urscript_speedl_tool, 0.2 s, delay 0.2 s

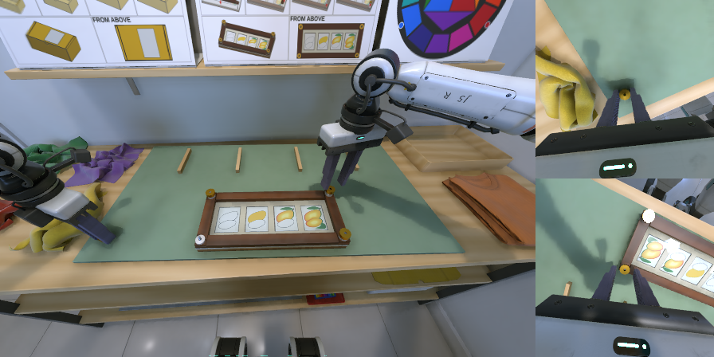R 176 348 327, 0 100 0, -96 0 -28, 40. L -413 419 210, 0 100 0, 95 0 -30, 25. Base. Head 0 46. Camera 444, 0 72 70, 100 0 0

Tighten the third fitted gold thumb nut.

speedl(in_tool([0.000, 0.000, 0.000, 0.00, 0.00, 0.00]), a=5) # right
rq_move(176) # right
speedl(in_tool([0.009, 0.055, -0.043, 0.00, 0.00, -0.49]), a=5) # left
rq_move(219) # left
set_base([0.000, 0.000, 0.00])
set_head([0.00, 0.00])
